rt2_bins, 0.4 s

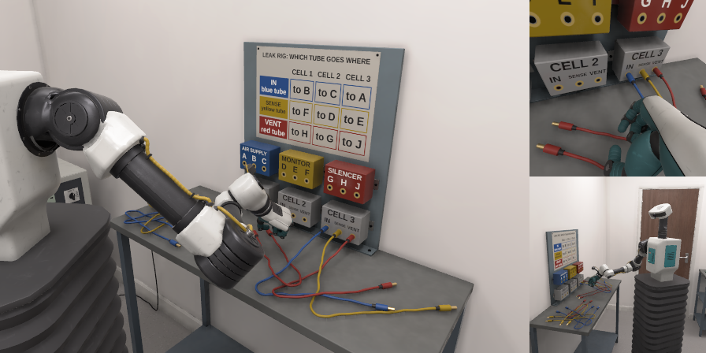R 401 -487 74, 41 20 -89, 25 -96 -10, 10, tips 18 29 106, 18 65 108, 6 44 74, -10 40 66, -21 39 59. Base. Camera -624 -532 636, 93 6 -36, 7 -100 1

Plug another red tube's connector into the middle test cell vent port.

0 174 124 114 111 130 161 228 128 128 128 128 128 128 128 128 128 128 128 128 128 128 128 128 128 128
